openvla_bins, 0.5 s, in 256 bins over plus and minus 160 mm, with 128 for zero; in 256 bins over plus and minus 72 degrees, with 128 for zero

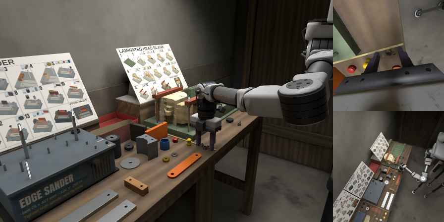R 154 136 906, 2 94 33, 73 21 -65, 51. Base. Camera 1248, -2 -94 -33

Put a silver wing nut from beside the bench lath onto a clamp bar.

128 128 128 128 128 128 62 128 128 128
